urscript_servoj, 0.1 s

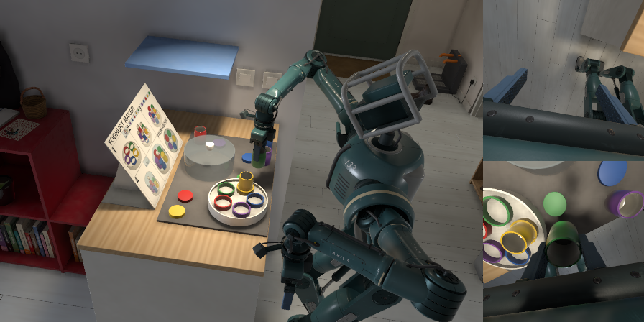R joints 125 46 -118 117 -69 79 -100, 395 -183 148, 1 0 -100, -29 -96 -1, 48. L joints 37 112 -24 129 112 -90 28, 273 396 177, 0 0 -100, 0 -100 0, 110. Torso joints 396. Base. Camera 369 1082 1065, 6 -80 -60, -99 -12 7
servoj([2.1896, 0.8001, -2.0527, 2.0387, -1.2065, 1.3731, -1.7479]) # right
rq_move(145) # right
servoj([0.6443, 1.9541, -0.4273, 2.2575, 1.9634, -1.5667, 0.4873]) # left
rq_move(0) # left
set_torso([0.396])
set_base([0.000, 0.000, 0.0000])

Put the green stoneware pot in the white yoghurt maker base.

servoj([2.1847, 0.6706, -1.9929, 1.8834, -1.1324, 1.4173, -1.7262]) # right
rq_move(169) # right
servoj([0.6446, 1.9542, -0.4284, 2.2568, 1.9636, -1.5661, 0.4862]) # left
